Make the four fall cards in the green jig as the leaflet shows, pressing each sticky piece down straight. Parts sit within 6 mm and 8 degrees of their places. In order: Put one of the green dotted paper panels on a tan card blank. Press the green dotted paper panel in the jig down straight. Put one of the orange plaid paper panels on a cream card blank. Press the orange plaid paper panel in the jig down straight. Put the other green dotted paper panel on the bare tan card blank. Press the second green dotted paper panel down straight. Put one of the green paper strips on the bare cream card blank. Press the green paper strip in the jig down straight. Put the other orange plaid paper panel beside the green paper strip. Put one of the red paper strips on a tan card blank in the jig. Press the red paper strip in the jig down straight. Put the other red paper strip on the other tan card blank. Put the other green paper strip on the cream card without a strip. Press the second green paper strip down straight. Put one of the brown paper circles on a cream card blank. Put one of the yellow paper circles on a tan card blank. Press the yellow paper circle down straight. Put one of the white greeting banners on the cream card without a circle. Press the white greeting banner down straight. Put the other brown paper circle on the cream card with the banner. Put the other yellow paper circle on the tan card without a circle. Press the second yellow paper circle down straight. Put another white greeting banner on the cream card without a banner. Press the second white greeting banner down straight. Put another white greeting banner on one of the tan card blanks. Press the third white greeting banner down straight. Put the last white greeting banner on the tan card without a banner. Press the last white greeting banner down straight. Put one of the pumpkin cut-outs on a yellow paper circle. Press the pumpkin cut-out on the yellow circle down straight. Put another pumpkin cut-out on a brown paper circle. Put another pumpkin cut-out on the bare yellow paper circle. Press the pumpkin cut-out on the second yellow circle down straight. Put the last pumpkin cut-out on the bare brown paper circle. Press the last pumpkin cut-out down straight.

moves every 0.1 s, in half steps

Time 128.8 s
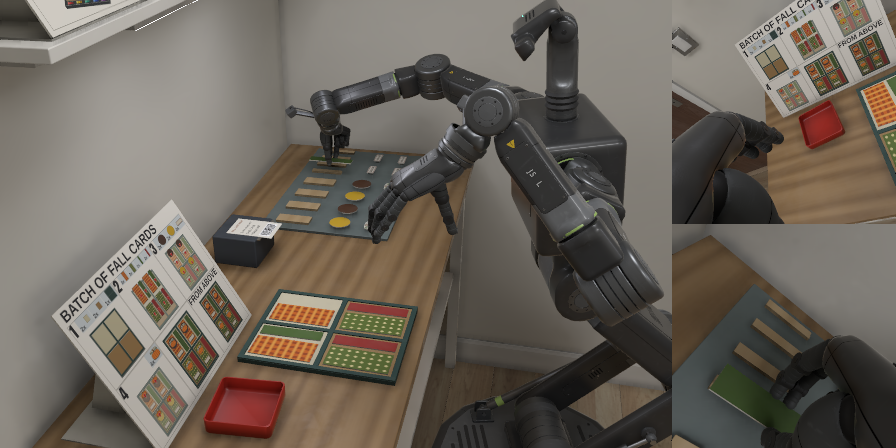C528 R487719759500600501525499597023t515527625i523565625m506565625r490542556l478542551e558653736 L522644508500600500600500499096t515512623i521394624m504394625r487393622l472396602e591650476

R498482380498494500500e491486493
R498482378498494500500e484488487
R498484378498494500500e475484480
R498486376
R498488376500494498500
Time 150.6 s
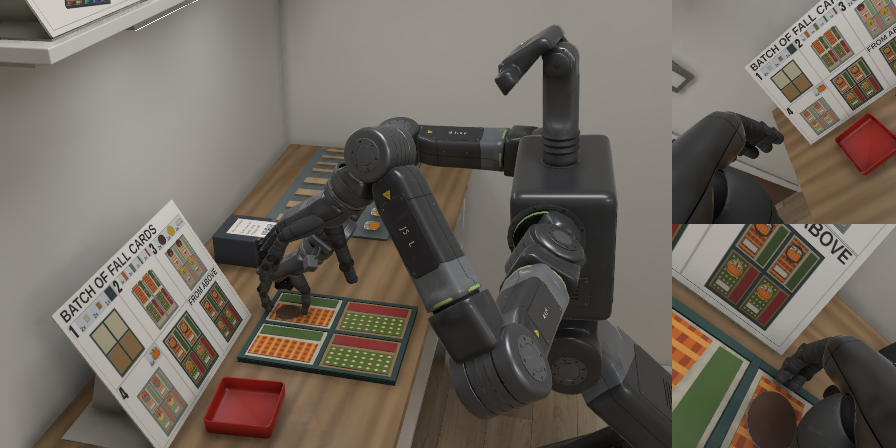C528 R464728582499600500404499526061t515508624i524585625m507585625r490541566l478539559e528662643 L483644479500600500596500473096t515512623i521394624m504394625r487393622l472396602e541651431

R535478493497502493500e501482504
R554488490496500487500e503484509
R552500492498500488500
R533514495
R510514498
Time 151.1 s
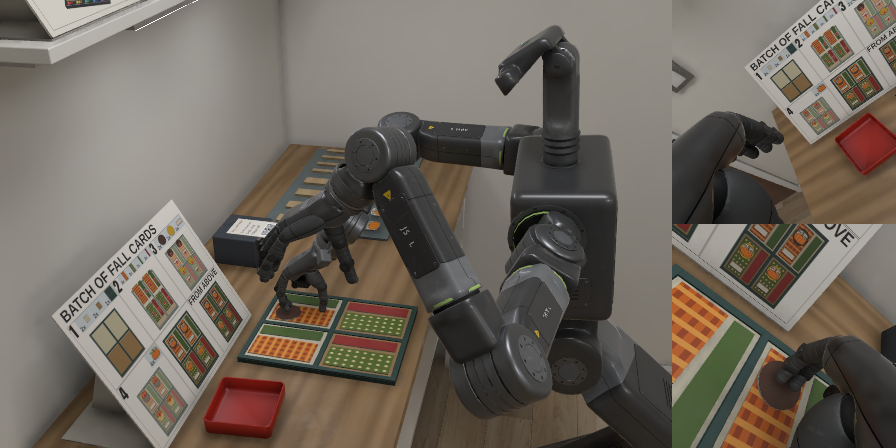C528 R473726580506600498404507527061t515508624i524585625m507585625r490541566l478539559e528660644 L483644479500600500596500473096t515512623i521394624m504394625r487393622l472396602e541651431

R502510500
hold
hold
R501480506i500501500
R500458516m500502500
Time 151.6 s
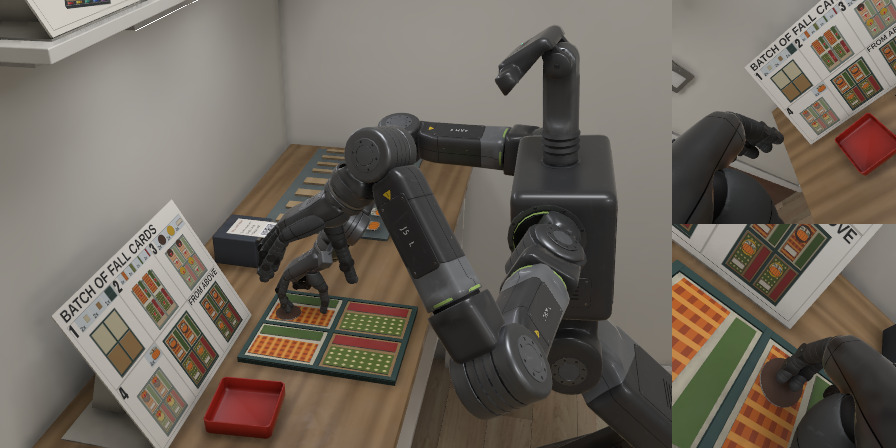C528 R474726580507600499404507527061t515508624i524585625m507585625r490541566l478539559e528660644 L483644479500600500596500473096t515512623i521394624m504394625r487393622l472396602e541651431

R493450544m500501500
R493460572500498502500e526474553
R489472599e538480568
R487478613e546486574
R488484622e550492572
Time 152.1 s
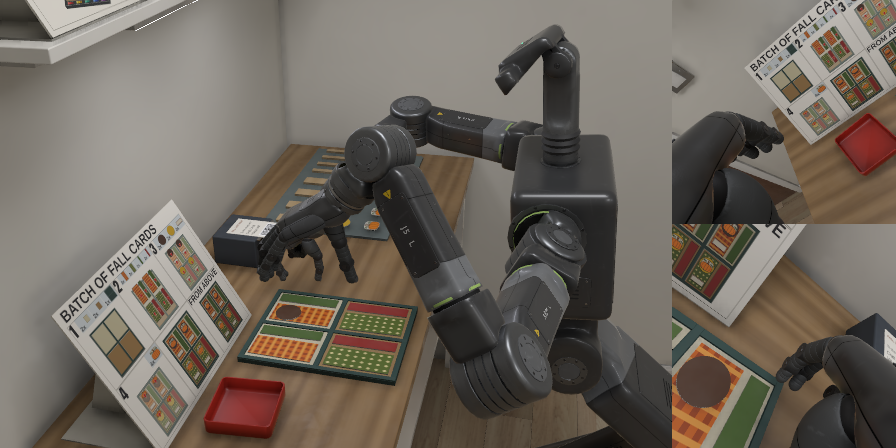C528 R471718601506600499404506527062t515508624i524585625m507586625r490541566l478539559e536655658 L483644479500600500596500473096t515512623i521394624m504394625r487393622l472396602e541650431

R490486620500500502500e552494569
R496486621e557494565
R502488620502500502500e559496562
R508490623e562496558
R514494619500500502500e566500557
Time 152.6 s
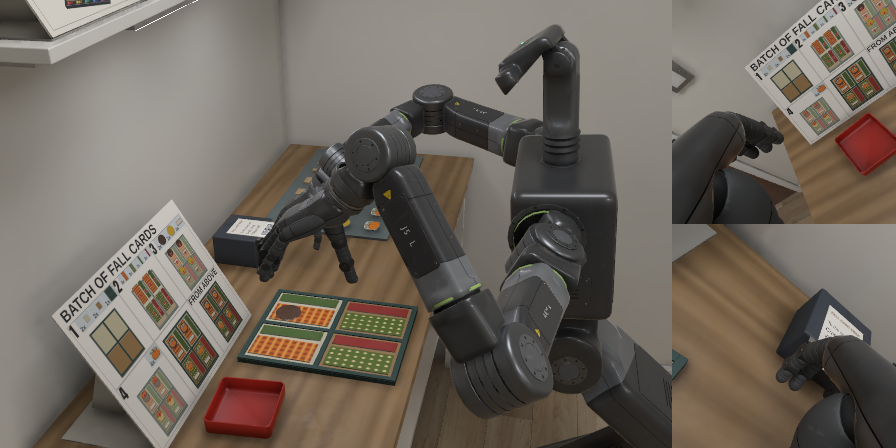C528 R470715630505600499404505526062t515508624i524585625m507586625r490540566l478539559e550654674 L483644479500600500596500473096t515512623i521394624m504394625r487393622l472396602e541651430

R518494622e569504553
R522496621501500504500e573504550
R526498619e572502543
R530500620e573502539
R533498618e574506535
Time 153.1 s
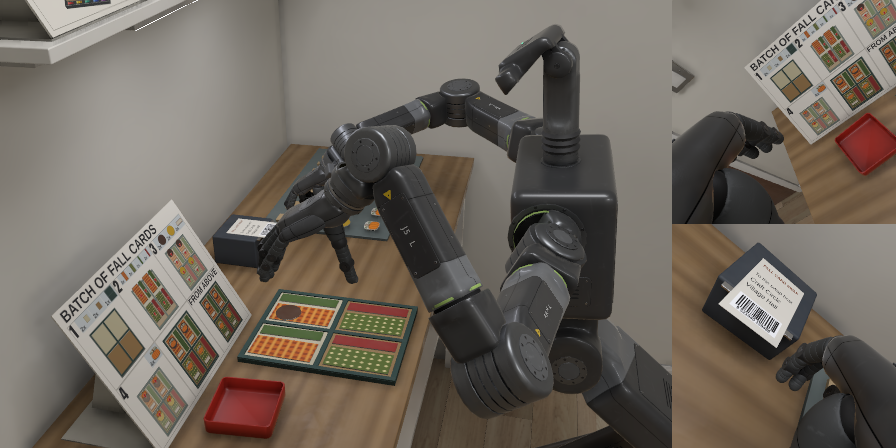C528 R476715660503600499404503526062t515509624i524585625m507586625r490541566l478539559e568654686 L483644479500600500596500473096t515512623i521394624m504394625r487393622l472396602e541651430

R535498617500500502500e569504529
R539500615
R543500614
R548502612502502502500
R550498611
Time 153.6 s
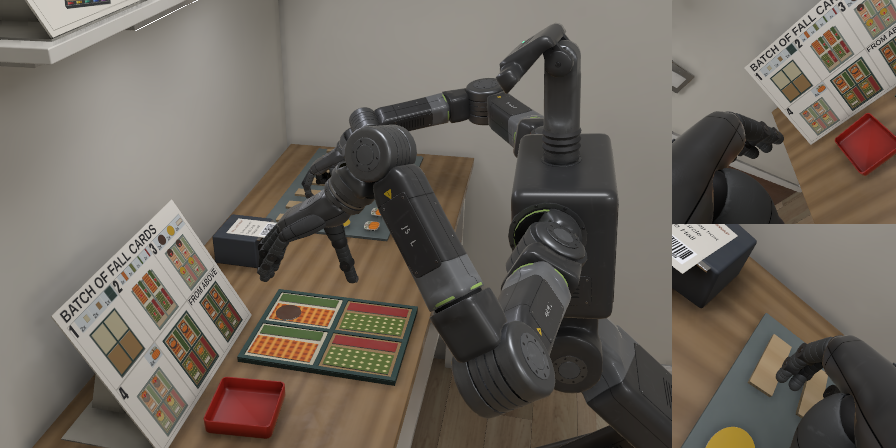C528 R486715688501600500404501527062t515509624i524585625m507586625r490541566l478539559e584656692 L483644479500600500596500473096t515512623i521394624m504394625r487393622l472396602e542650430

R555500607502500502500
R559500608
R561502606500500502500
R562502600500500502500
R552500585
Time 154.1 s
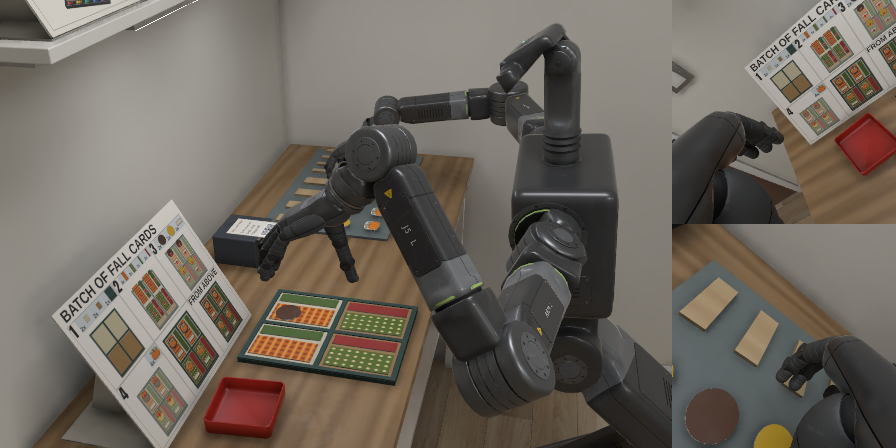C528 R500716714499600500404499527062t515509624i524585625m507586625r490541566l478539559e599658695 L483644479500600500596500473096t515512623i521394624m504394625r487393622l472396602e542650430

R541500565
R523500536
R508498513
hold
hold
hold
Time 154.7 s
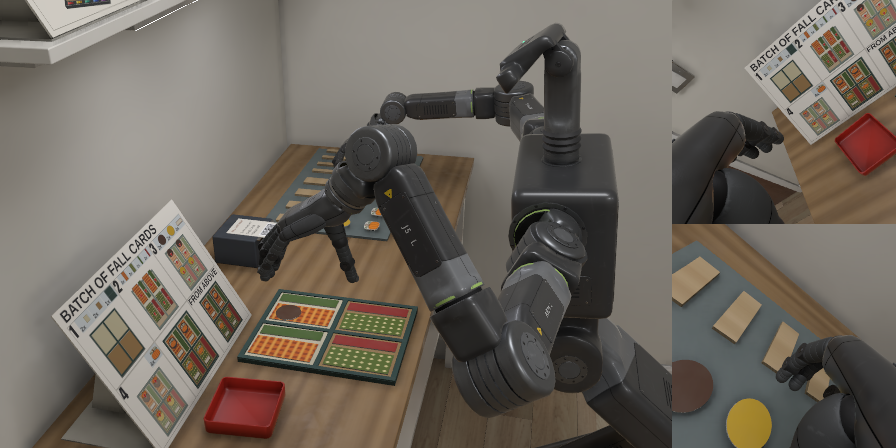C528 R504716721499600500404499527062t515509624i524585625m507586625r490541566l478539559e602659695 L483644479500600500596500473096t515512623i521394624m504394625r487393622l472396602e542650430

hold
hold
R501500496
hold
R500500498
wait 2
R500516500e500496500
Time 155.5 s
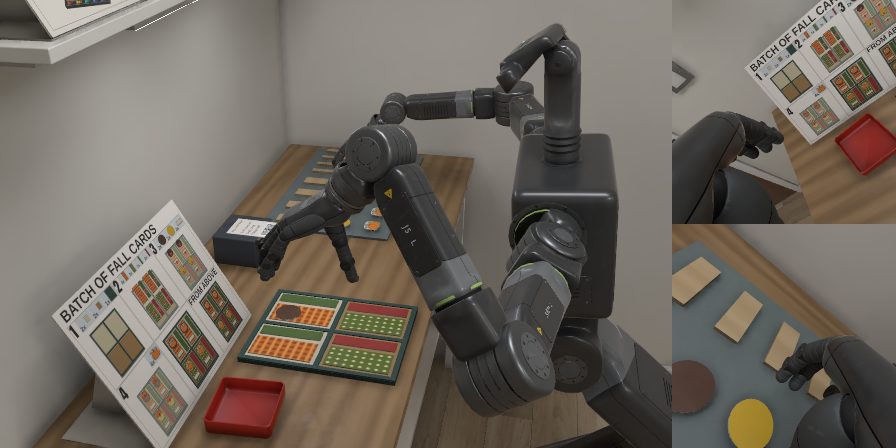C528 R504716720499600500404499527062t515509624i524585625m507586625r490541566l478539559e602659695 L483644479500600500596500473096t515512623i521394624m504394625r487393622l472396602e541650430

R500536500
R498554500
R498556500
R500550500
R500534500
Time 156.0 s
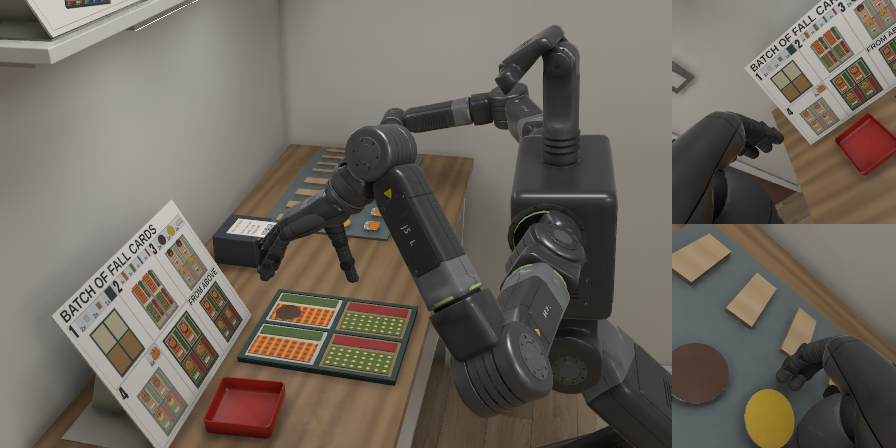C528 R503727720500600500404500527062t515509624i524585625m507586625r490541566l478539559e600660695 L483644479500600500596500473096t515512623i521394624m504394625r487393622l472396602e541651431

R500518500
hold
hold
Rt500503500i500497500m500497500
Rt500509500i500491500m500492500
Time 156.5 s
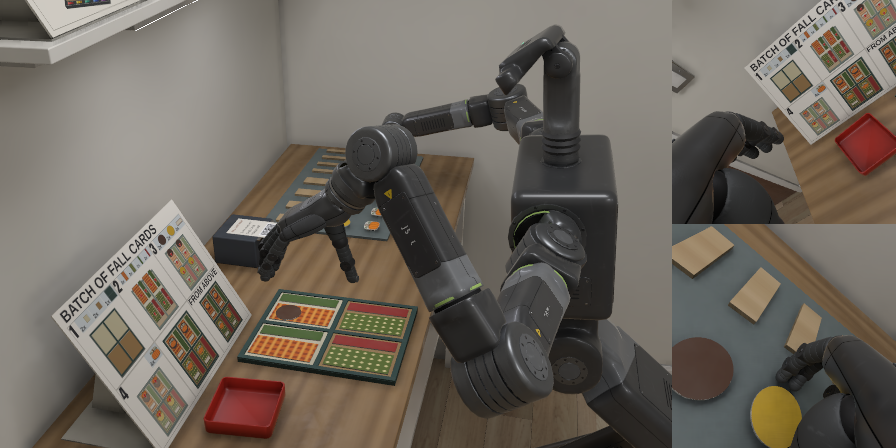C528 R503730720499600500404499527062t515508624i524585625m506586625r490540566l478539559e599661695 L483644479500600500596500473096t515512623i521394624m504394625r487393622l472396602e541651431

Rt500513500i500488500m500488500
Ri500488500m500488500
Rt500511500i500495500m500495500
Rt500503500i499500500m500499500
Rt501508499i499498499m500498499r500500498l501500499
